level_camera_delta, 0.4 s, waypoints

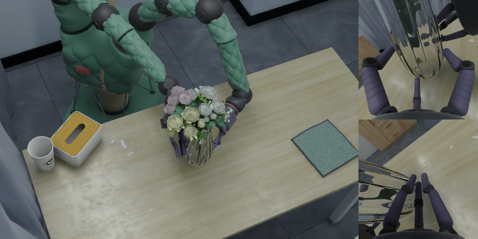R 102 1566 875, 22 50 -84, -95 -8 -29, 17. L 188 1569 920, -58 14 -80, -81 -16 56, 102. Camera 1681, 5 84 54, 100 -6 0

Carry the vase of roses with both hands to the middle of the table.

R599504537499478500502 L572504541500484500500
